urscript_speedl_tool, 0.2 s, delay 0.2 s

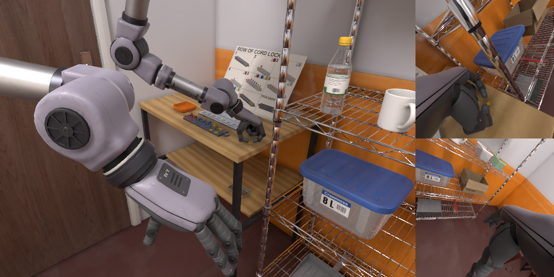R -29 303 274, 0 100 0, 100 0 -9, 96, tips 15 -12 123, 26 105 124, 5 106 125, -16 106 122, -40 102 103. L 151 464 875, 0 100 -1, -99 0 -17, 4, tips 16 -33 108, 22 -60 110, 5 -43 74, -11 -40 66, -27 -38 59. Base. Camera 1273, 0 45 89, 100 1 0

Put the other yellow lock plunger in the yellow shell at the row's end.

speedl(in_tool([0.000, 0.000, 0.000, 0.00, 0.00, 0.00]), a=5) # right
rq_move(0) # right
set_thumb([0.000, 0.000, 0.000]) # right
set_index([0.000, 0.000, 0.000]) # right
set_middle([0.000, 0.000, 0.000]) # right
set_ring([0.000, 0.000, 0.000]) # right
set_little([0.000, 0.000, 0.000]) # right
speedl(in_tool([-0.001, -0.002, 0.014, 0.00, 0.00, 0.00]), a=5) # left
rq_move(244) # left
set_thumb([0.000, 0.000, 0.000]) # left
set_index([0.000, 0.000, 0.000]) # left
set_middle([0.000, 0.000, 0.000]) # left
set_ring([0.000, 0.000, 0.000]) # left
set_little([0.000, 0.000, 0.000]) # left
set_base([0.000, 0.000, 0.00])
